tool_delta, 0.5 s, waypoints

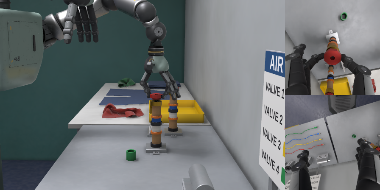R -176 8 952, 0 100 0, 21 0 98, 126, tips 0 -75 145, 23 74 147, 0 74 147, -23 74 147. L 52 225 1272, 1 100 0, -93 1 38, 39, tips 0 29 144, 23 -77 145, 0 -27 146, -23 -80 144. Base. Camera 445, 0 18 98, 100 0 0

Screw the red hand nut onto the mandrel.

R500500500 L499502502500500620485t500487496i500500500m500519493r500500500 B500500500
